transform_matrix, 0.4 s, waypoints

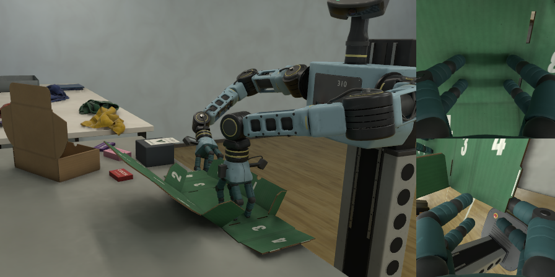R 404 -245 786, 16 78 -60, 30 -62 -72, 30, tips 19 -23 131, 19 23 131, -19 23 131, -19 -23 131. L 478 76 797, 0 0 -100, -4 100 0, 50, tips 19 33 131, 19 -33 131, -19 -33 131, -19 33 131. Base. Camera 914 884 1210, -39 -89 -24, -92 40 2
right matrix: 0.941 0.300 0.156 0.404 0.068 -0.621 0.781 -0.245 0.331 -0.724 -0.605 0.786; gripper: 0.030; thumb: 0.019 -0.023 0.131; index: 0.019 0.023 0.131; middle: -0.019 0.023 0.131; ring: -0.019 -0.023 0.131
left matrix: -0.999 -0.042 0.001 0.478 -0.042 0.999 0.000 0.076 -0.001 0.000 -1.000 0.797; gripper: 0.050; thumb: 0.019 0.033 0.131; index: 0.019 -0.033 0.131; middle: -0.019 -0.033 0.131; ring: -0.019 0.033 0.131
base: 0.000 0.000 0.000

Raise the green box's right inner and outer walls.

right matrix: 0.990 0.139 0.012 0.406 0.079 -0.632 0.771 -0.206 0.114 -0.762 -0.637 0.879
left matrix: -0.999 -0.044 -0.001 0.478 -0.044 0.999 0.000 0.076 0.001 0.000 -1.000 0.787; gripper: 0.055; thumb: 0.019 0.035 0.131; index: 0.019 -0.038 0.132; middle: -0.019 -0.037 0.132; ring: -0.019 0.036 0.132
